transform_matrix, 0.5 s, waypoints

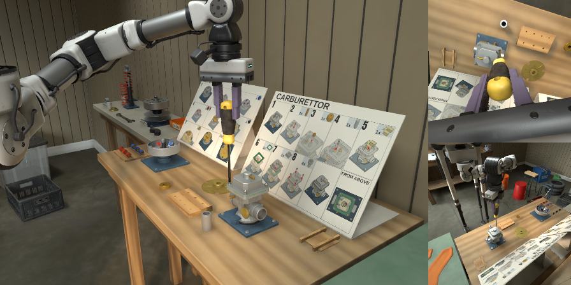R 705 32 278, 1 0 -100, -56 83 -1, 31. Base. Camera 341 -644 462, 41 85 -32, 90 -44 -3
matrix: -0.830 -0.557 0.014 0.705 -0.557 0.831 0.002 0.032 -0.013 -0.006 -1.000 0.278; gripper: 0.031
base: 0.000 0.000 0.000

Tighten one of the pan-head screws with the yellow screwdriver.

matrix: -0.887 0.461 0.006 0.705 0.461 0.887 0.005 0.031 -0.003 0.008 -1.000 0.277; gripper: 0.022
